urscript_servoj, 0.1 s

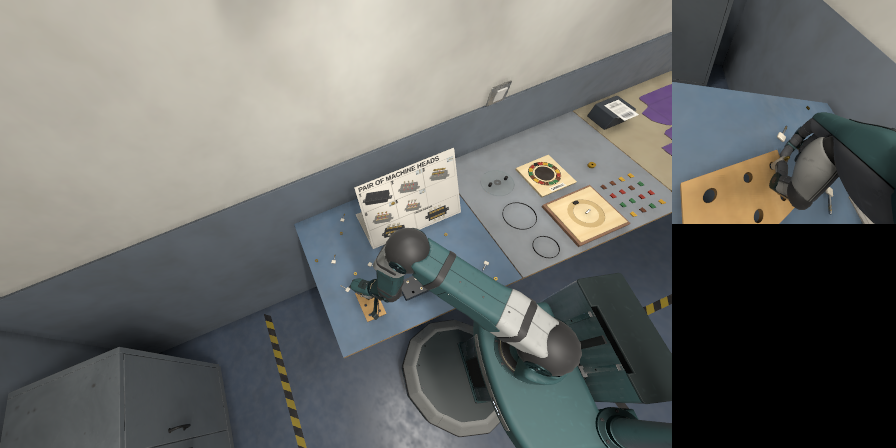R joints 41 65 115 -37 0, 428 -299 25, 0 0 -100, 76 -66 0, 0, tips 18 35 106, 19 56 108, 7 44 65. Torso joints 878. Base. Camera 409 46 1205, 6 -50 -87, -98 12 -13
servoj([0.7150, 1.1424, 2.0019, -0.6455, -0.0001])
rq_move(255)
set_thumb([0.018, 0.035, 0.106])
set_index([0.019, 0.056, 0.108])
set_middle([0.007, 0.044, 0.065])
set_torso([0.878])
set_base([0.000, 0.000, 0.0000])

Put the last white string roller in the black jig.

servoj([0.7197, 1.0615, 2.0606, -0.6228, 0.0031])
set_thumb([0.019, 0.040, 0.104])
set_index([0.020, 0.051, 0.105])
set_middle([0.007, 0.044, 0.063])
set_base([0.000, 0.000, 0.0001])
